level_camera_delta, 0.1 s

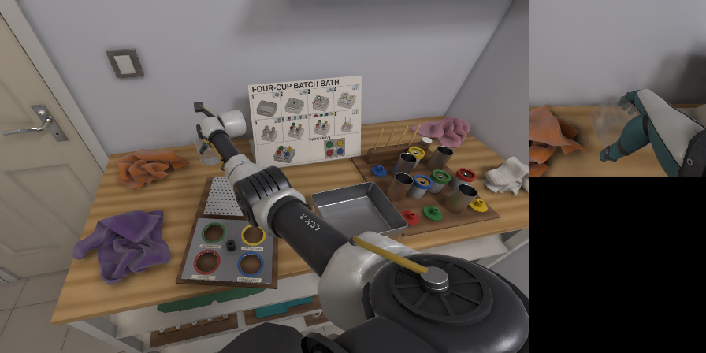R -208 545 718, -59 80 6, 11 1 99, 89, tips 15 -7 124, 21 98 125, 4 96 125, -13 93 121, -28 94 107. Base. Head -37 45. Camera 638, 1 71 70, 100 -1 0

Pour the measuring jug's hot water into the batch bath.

R500500500500500500484t500530503i500479501m500486499r501493500l500497501 B500500500
